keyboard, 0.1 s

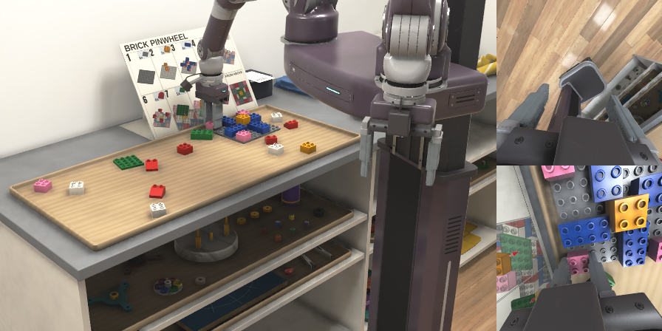R -113 709 1936, 0 100 0, 72 0 -69, 30. L 239 462 1020, 0 100 -1, -94 0 34, 94. Base. Camera 742, 0 40 92, 100 1 0

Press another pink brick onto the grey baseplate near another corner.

R> x30
